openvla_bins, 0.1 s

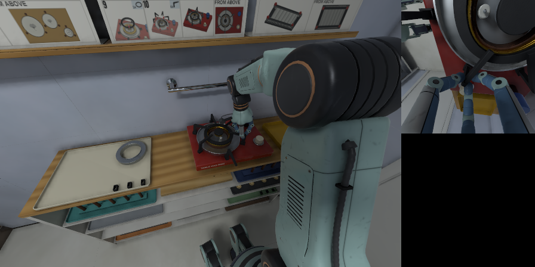R 204 2 660, 25 73 63, 29 -68 67, 12, tips 0 -15 147, 13 7 147, -10 7 147. Base. Head -23 45. Camera 584, 0 -71 -71

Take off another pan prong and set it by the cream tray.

128 128 128 128 128 128 16 128 128 128 128 128 128 128 128 128 128 128 128 128 128
